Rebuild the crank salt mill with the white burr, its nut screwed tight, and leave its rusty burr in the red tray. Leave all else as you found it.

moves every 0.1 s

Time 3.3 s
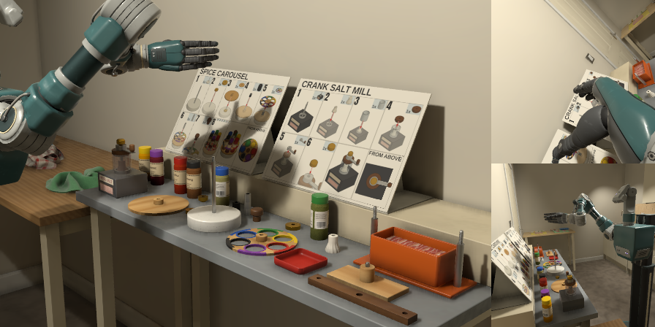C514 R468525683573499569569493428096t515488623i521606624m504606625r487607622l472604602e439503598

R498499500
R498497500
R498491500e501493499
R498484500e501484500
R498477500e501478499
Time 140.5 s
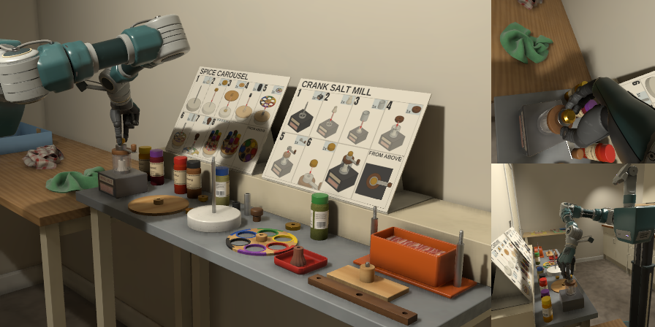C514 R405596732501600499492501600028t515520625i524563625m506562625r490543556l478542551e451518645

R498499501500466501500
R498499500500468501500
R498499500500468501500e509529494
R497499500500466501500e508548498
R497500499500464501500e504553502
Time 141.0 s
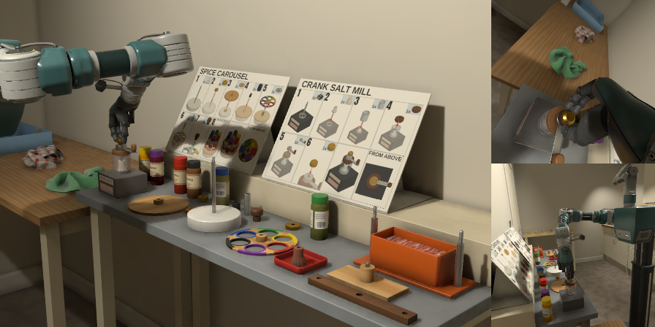C514 R404595732500600500444501583025t515522625i524563625m506562625r490543556l478542551e454528642

R498501499500461501500t500501500i500503500m500503500r500499502l500499501
R497500499500455500500t500502500i500505500m500505500
R497500499500449500500l500499501
R497499499500444500500t500502500m500503500r500497504l501499505
R498500499500442500500r500498507l501499504e463505545
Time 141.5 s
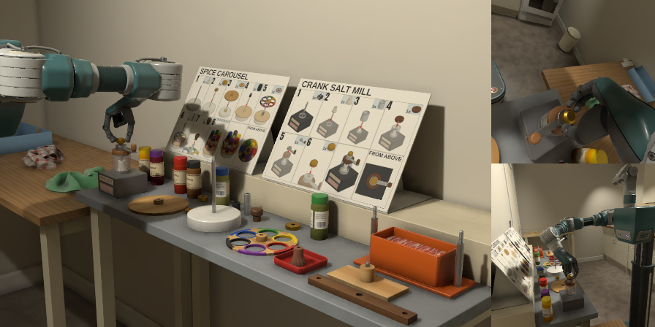C514 R404595732500600500400500505028t515524625i524568625m506567625r490541560l478540554e447544653

R498499499500441500500t500501500
R499498499500445500500t500504500i500498500m500497500r500500505l500499505
R498499499499465499500t500506500i500496500m500495500
Rt500501499
Rt500501499i500496500m500495500
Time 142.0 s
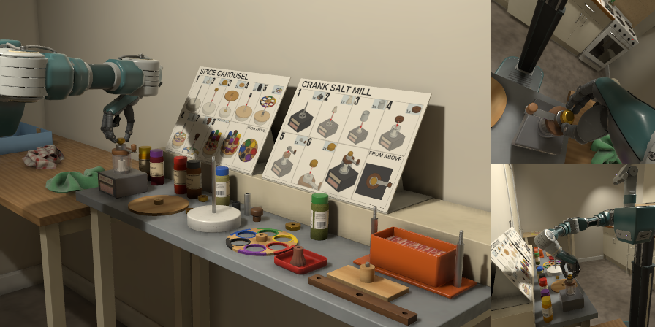C514 R404595732499600500416499446023t516525625i524564625m506563625r490540566l478539560e431544668

Ri500496500m500495500
Ri500496500m500495500
Rt500501500i500496500m500499500
Rt500503500i499500500m500499499
Rt500509498i499498499m500496498r500500499l501501498
R501500499t501514497i499496498m500494497r500500497
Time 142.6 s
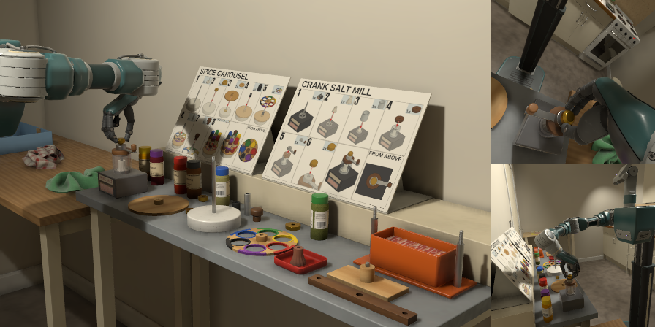C514 R404595731500600500415500447021t515525625i524561626m506560625r490540566l478539560e431543668

Ri499494498l501501497
Rt501513497m500492497r500500497l501500497
Rt501514497i499493498r500500497
Rr500500497l500500498
Rm499491497r500500497l500500498
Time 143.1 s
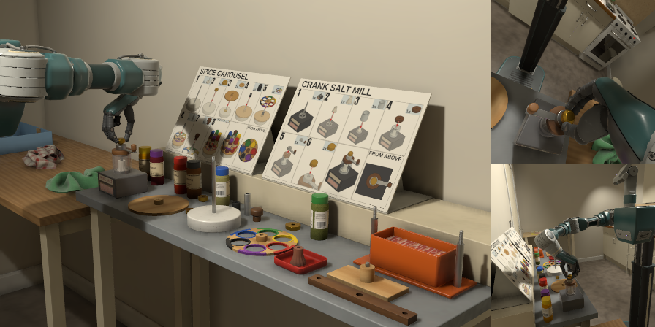C514 R404595732500600500415500447018t515527624i523561625m507560625r490540561l479540555e431543668

R500499499500513500500t501514496r500500497l500500498e510498492
R500500499500535499500
R500500499501551499500m500492497r500501498l500501498
R500500499501558500500e542501455
R500500500501558500500
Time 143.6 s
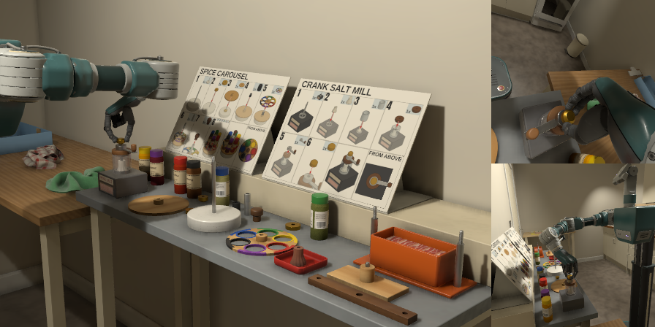C514 R404595732501600500400501505018t514527624i524561625m506560626r490541558l479540552e445544655

R500500500501557500500t503514496r499501499l500501499e530485460
R500500500501553500500e522473469
R500500499501546500500
R500500500500540499500t503513497m499491496r500501499l500501499
R500500500500537499500
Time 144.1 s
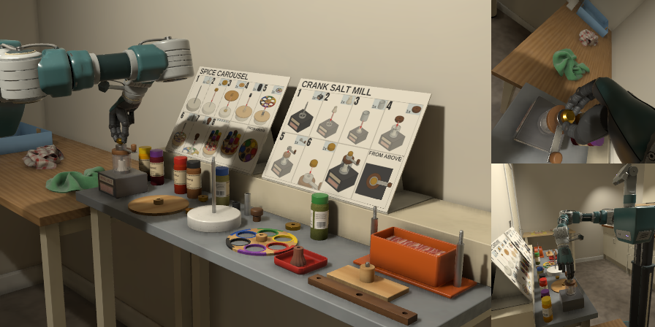C514 R405595732501600499444501583018t515528624i524561625m506560626r490542556l478542551e454531642

R500500499501536500500
R499500499501535500500e498488501
R499500499500535499500e500511503
R499501500500542499500e499532508
R499500500500551499500e492530518
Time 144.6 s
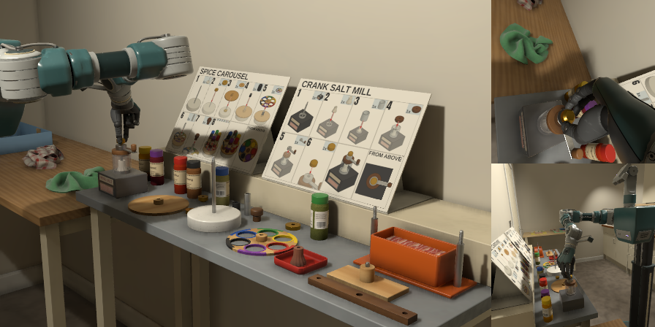C514 R405595732500600500509500600017t516528624i524561625m506559625r490542556l478542551e454529642

R500500500501557499500
R499499500500558498500
R499499500500558498500e470507540
R500499500500557498500t500512497m500495498r500501500
R499499500500541499500t500505499i500498499m500498499
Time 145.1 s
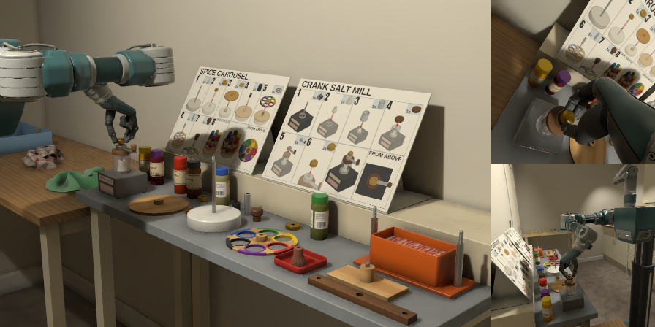C514 R405596732500600500584500554018t516526625i524560625m506558625r490542556l478542551e442536659

R499499500500519499500t501501500i500501500m500501500r500499500e487494514
R499499500500487500500t502500500i500502500m500501500r500499500
R499499501499460500500t502499500i500503501m500502500
R499500500499445500500t502499499i500503500m500502499e529492466
R499500500500442500500t500497499i500504500m500503499
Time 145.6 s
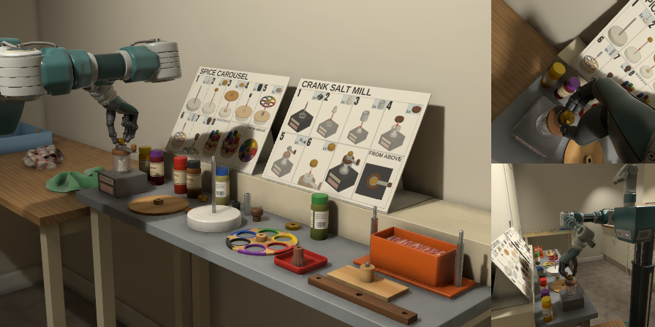C514 R405596732500600500558500582024t517523624i524563625m506561625r490542556l478542551e446533654

R498500500500444501500m500503500
R497500500500447501500
R497500500500451501500t500502500i500502500m500505500r500500503l500498503
R497500500500457501500t499504500m500504500r500499503l501497505
R498499500500461501500r500499507l500499503
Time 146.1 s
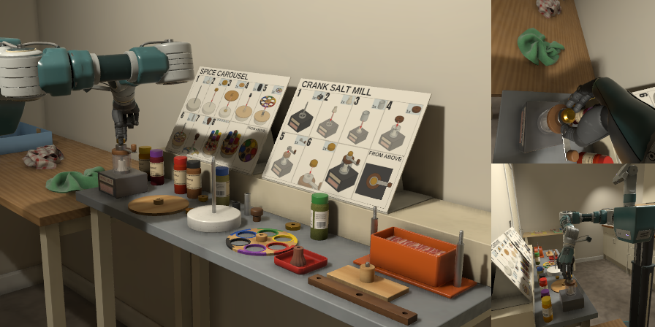C514 R405596732501600499483501598028t516523624i524567625m506566625r490541559l478540553e455532641

R498499500500463501500l501499505
R498499500500463501500
R497500500500462501500r500500502l501499504e496511508
R497500500500460501500r500500502l500500502
R497499500500455501500r500500502e487518521
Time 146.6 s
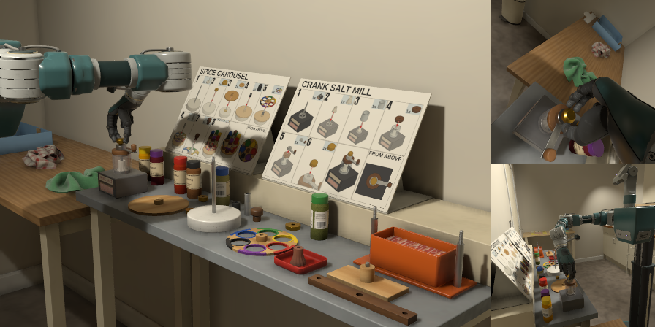C514 R405596732501600500420501561027t515525624i524567625m506567625r490540565l479539559e454537643

R497499499500449501500
R497499499500445501500
R498500498500442501500e464508545
R498499498500441500500
R499498499500443499500t500501500i500499500m501499500
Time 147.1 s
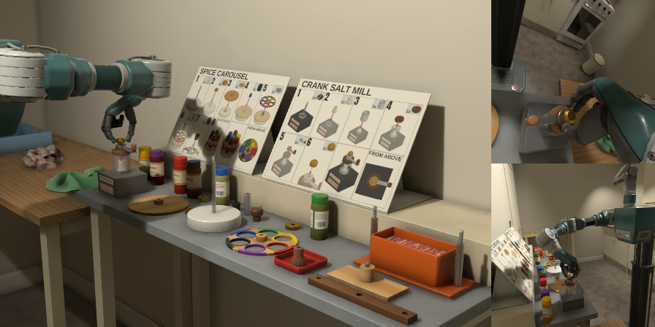C514 R404595731499600501406500467027t515525624i524567625m506567625r490540566l479539559e439544661

R498499499499463499500t500504500i500496500m501496500
hold
Rt500499500i500496500m500496500
Ri500496500m500496500
Ri500496500m500498500
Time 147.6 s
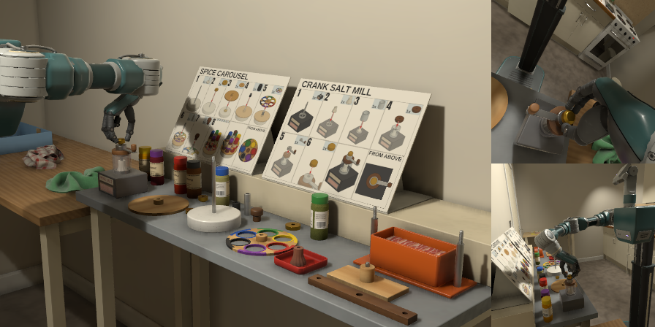C514 R404595731500600500415500447022t515525624i524562625m507562625r490541566l479539559e431543668

Ri500495500m500501500
R500500499500503500500t500504500i499499500m500499500
R500500500500521500500t500509499i499497499m499496499r500500498l500500498e516500487
R499501500501542499500r500500497l501500497
R499500500501555499500t501508498i499496498m500496498e542500459
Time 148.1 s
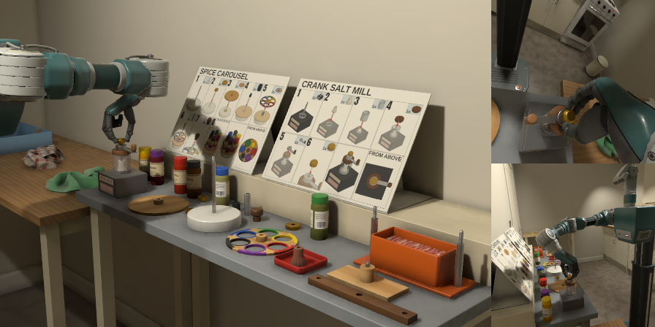C514 R404596732501600500404501473019t515527624i524561626m506562625r490541564l479539558e438543662

R499500500501558500500t501509498i499495498m500495498r500500497l501501497
R500500500501558500500t502510498i499494498r500500497
R500500501501556500500t502512497i499493498m500493497l500500498e526482464
R500500501501550500500r500500497l500500498
R500500500501542500500l500500498e509464484
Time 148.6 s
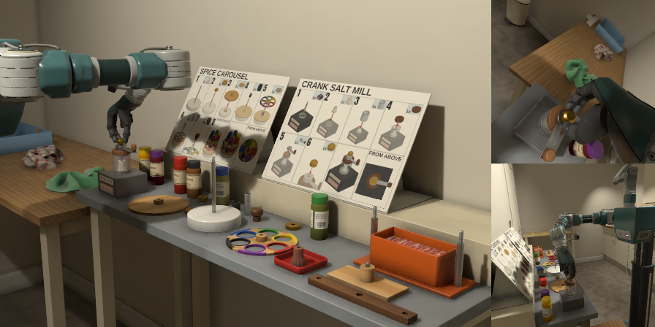C514 R404596732501600500428501570018t515528624i524561625m507561625r490540560l479540554e453537644

R500500500501537500500r500501497l500501498
R500500500501535499500
R500500500500534499500e496474501
R500500500500534500500m499494498r499501499l500501499e499495501
R499500500500535500500e502519502
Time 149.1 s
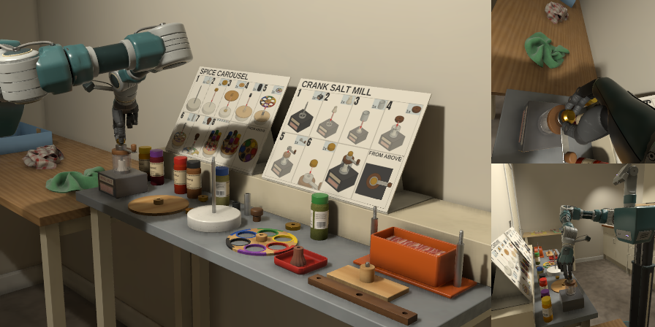C514 R405596732500600500481500598018t515528624i524561625m506561625r490542557l478541552e453523642

R500500500500543499500t501510497i499494498m499495498r500501499l500501499e500534507
R500500500500553499500t501511497i498493498m500494498r500501499
R500499501501558499500
R500499501501559498500m500495498
R500499500500559499500t501512497m500496498
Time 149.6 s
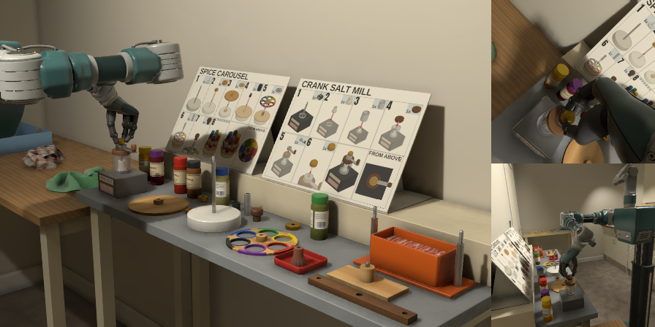C514 R405596732499600500560500580018t515527624i523560625m506560625r490543556l478542551e447534652

R500499499500555499500t501510498i499496499m500497499
R500499500500536499500t500504500i500499500m500499500
R500498500499512499500t501500500i500501500m500501500
R500499500499481500500t501499500i500502500m500501500e508483491
R499500500499457500500i500503500m500502500
